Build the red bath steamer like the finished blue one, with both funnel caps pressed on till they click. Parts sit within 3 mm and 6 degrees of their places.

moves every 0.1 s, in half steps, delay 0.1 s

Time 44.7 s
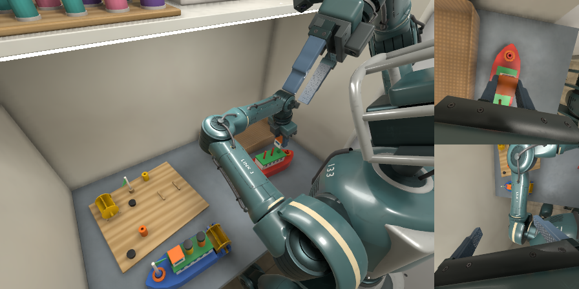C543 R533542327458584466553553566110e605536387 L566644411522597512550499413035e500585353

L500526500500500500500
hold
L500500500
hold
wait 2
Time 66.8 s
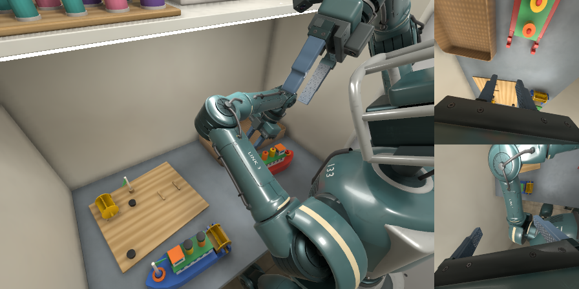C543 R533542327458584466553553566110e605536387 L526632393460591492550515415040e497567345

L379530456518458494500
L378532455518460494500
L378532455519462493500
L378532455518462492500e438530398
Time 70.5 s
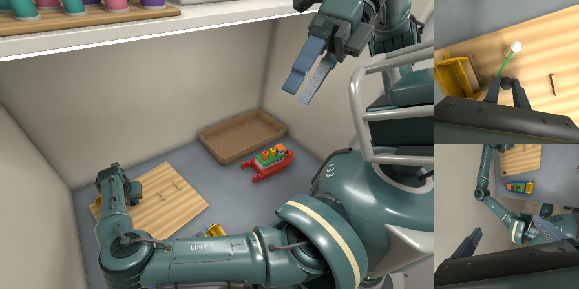C543 R533542327458584466553553566110e605536387 L421672355495597523597500523025e463598282

hold
L503496500500500500493
L509476502500502500500
L520456507500508500500
L554448520500520500500e503474487
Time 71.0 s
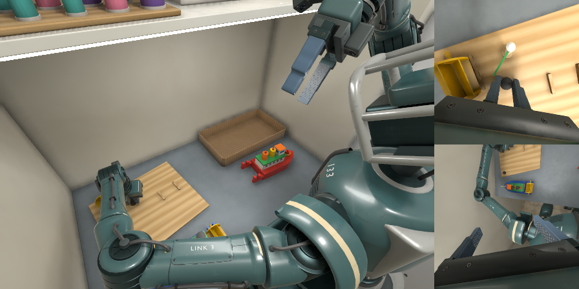C543 R533542327458584466553553566110e605536387 L422669355495597524598499522024e463597281

L590454533500532500500
L618464544500536500500
L630472549498536499500
L634476550500536497500e499484526
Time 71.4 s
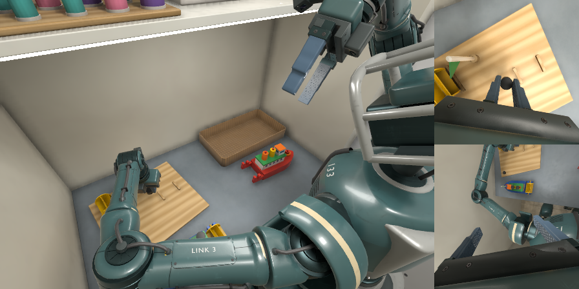C543 R533542327458584466553553566110e605536387 L441660363500597524600500500024e463593279

L634476550501534498500e500480534
L635476549501534498500e500480543
L635476549500534500500e501484554
L635476549500534500500e505480568
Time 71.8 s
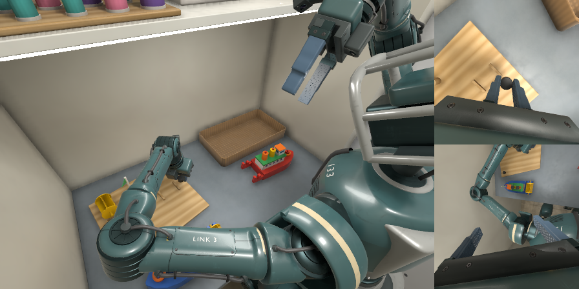C543 R533542327458584466553553566110e605536387 L469655373506597523597500475024e463590286

L634476550500534500500e508480576
L634476550500534497500e514476584
L635476549500534497500e522476591
L635476549501534498500e529478594
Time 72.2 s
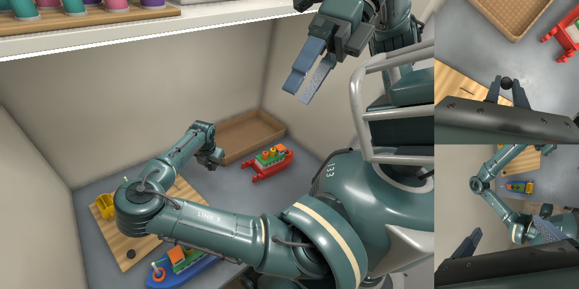C543 R533542327458584466553553566110e605536387 L497650384512597521588499453024e465585301

L635476549500534500500e537480598
L632476549500534500500e547482602
L632476549501534498500e557482600
L632476549501534498500
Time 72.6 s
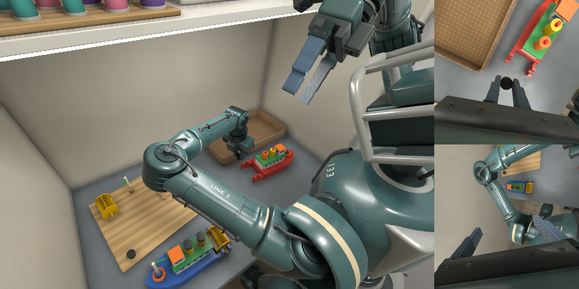C543 R533542327458584466553553566110e605536387 L525645394516597517574499433024e473581322

L631476548501534498500
L619480543501532498500
L600488534501528498500e567498566
L567504524500520500500
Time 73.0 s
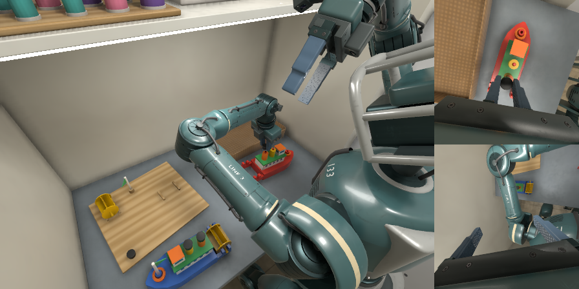C543 R533542327458584466553553566110e605536387 L551640404521597513556499417024e487579341

L538516514500512500500
L516516506501506498500
hold
hold
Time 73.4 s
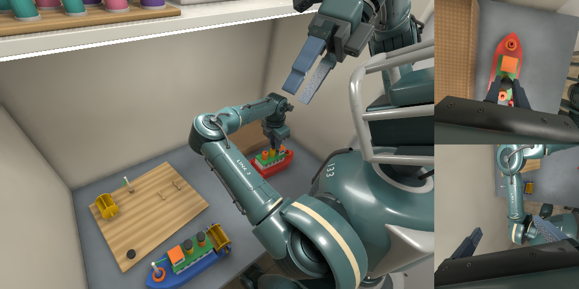C543 R533542327458584466553553566110e605536387 L559643407522597512549499413024e494580348

hold
L497504500499500502490
L497508500
L498512499
L500514500
